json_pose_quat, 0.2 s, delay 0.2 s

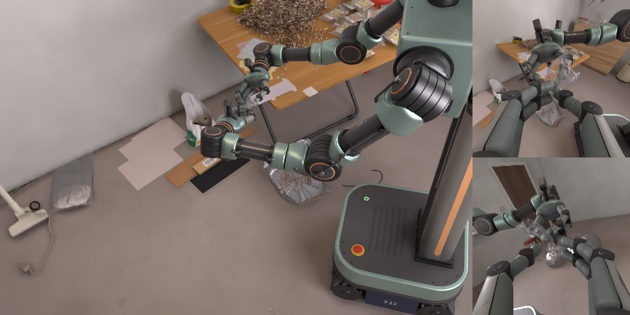R 558 -33 770, -5 100 -3, 94 4 -35, 30, tips 0 -24 145, 12 23 147, -12 23 147. L 559 17 776, -10 -94 -34, -99 7 9, 0, tips 0 9 146, 12 -4 144, -12 -4 144. Camera 146 1086 1853, 27 -61 -75, -95 -29 -10
{"right": {"position": [0.558, -0.033, 0.770], "rotation": [0.582, -0.579, -0.425, -0.382], "gripper": 0.030, "thumb": [0.000, -0.024, 0.145], "index": [0.012, 0.023, 0.147], "middle": [-0.012, 0.023, 0.147]}, "left": {"position": [0.559, 0.017, 0.776], "rotation": [0.445, 0.574, -0.583, 0.364], "gripper": 0.000, "thumb": [0.000, 0.009, 0.146], "index": [0.012, -0.004, 0.144], "middle": [-0.012, -0.004, 0.144]}}

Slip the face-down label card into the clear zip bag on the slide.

{"right": {"position": [0.558, -0.033, 0.769], "rotation": [0.582, -0.578, -0.424, -0.383], "gripper": 0.007, "thumb": [0.000, -0.010, 0.146], "index": [0.012, 0.013, 0.147], "middle": [-0.012, 0.013, 0.147]}, "left": {"thumb": [0.000, 0.007, 0.145], "index": [0.012, -0.003, 0.143], "middle": [-0.012, -0.003, 0.143]}}
